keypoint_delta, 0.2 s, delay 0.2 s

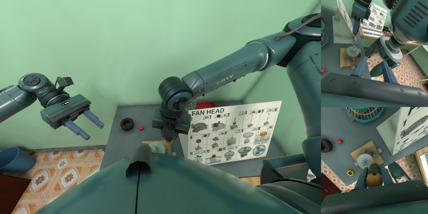R 34 370 191, 1 100 2, 97 0 -23, 33. L -212 299 173, 76 48 -45, -38 -24 -89, 42. Base. Head -8 48. Camera 1371, 0 74 67, 100 0 0

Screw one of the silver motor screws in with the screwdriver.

R502502501545500503457500489 L500500500 B500500500
